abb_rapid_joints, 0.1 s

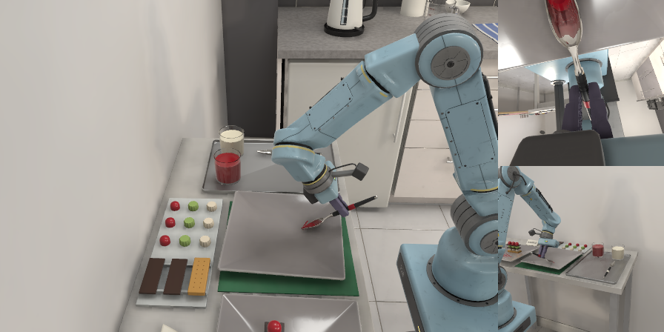R joints -1 19 -8 120 -27 92 -32, 354 -33 78, -59 3 -81, -5 -100 0, 9. Torso joints 434. Camera 507 718 728, 6 -81 -58, -100 -6 -2
MoveAbsJ [-1.0,19.2,-7.9,120.2,-27.3,91.9,-31.6], vmax, fine, tool0;
g_MoveTo 9.3;
Set_torso [434.0];

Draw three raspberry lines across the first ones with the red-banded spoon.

MoveAbsJ [-1.6,19.6,-7.5,119.6,-26.8,92.2,-31.0], vmax, fine, tool0;
g_MoveTo 0.4;
